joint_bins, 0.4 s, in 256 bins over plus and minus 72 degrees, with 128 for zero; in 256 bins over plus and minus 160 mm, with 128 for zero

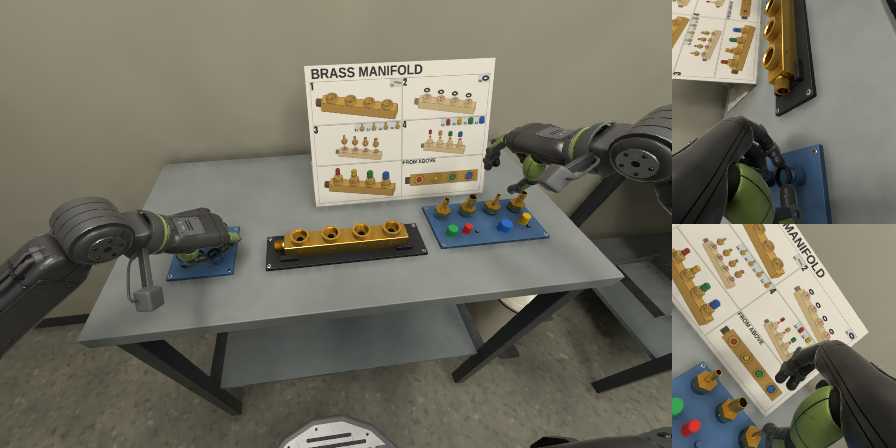R joints 21 75 -2 121 62 -65 15, 478 -372 1026, 32 -11 -94, 92 28 28, 44, tips 15 17 124, 24 76 125, 6 77 125, -10 41 66, -21 39 60. L joints 40 53 -38 125 59 -72 -15, 452 187 905, 31 17 -94, -47 88 0, 10, tips 17 -28 106, 18 -64 108, 6 -44 69, -10 -41 61, -21 -40 56. Torso joints 378. Base. Head -7 47. Camera 100 -10 1346, 67 -8 -74, -12 -99 0

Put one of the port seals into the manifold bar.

128 128 128 128 128 128 128 120 128 128 128 128 128 128 128 128 128 128 128 128 128 128 128 146 116 126 127 134 113 132 21 128 128 128 128 128 128 128 128 128 128 128 128 128 128 128 128 128 128 128 128 128
